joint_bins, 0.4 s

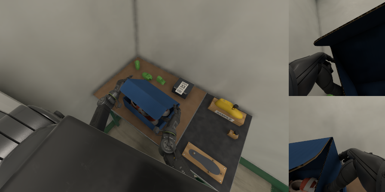R joints -6 9 -50 95 -82 -43 141, 429 35 176, 66 56 -50, 75 -54 39, 81, tips 13 -6 103, 18 89 104, 4 89 105, -11 90 102, -24 88 86. L joints -6 7 21 79 129 -41 -98, 506 304 187, 79 -42 -44, -55 -20 -81, 57, tips 14 7 102, 13 -89 104, 5 -37 62, -8 -34 55, -18 -33 50. Torso joints 905. Base. Head 25 57. Camera 114 30 781, 49 23 -84, 43 -90 0

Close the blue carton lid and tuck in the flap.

128 128 128 128 128 128 128 252 128 128 128 128 128 128 128 129 128 128 128 128 128 128 128 128 128 128 128 128 128 128 181 128 129 128 128 128 128 128 128 128 128 128 128 128 128 128 128 128 128 128 128 128
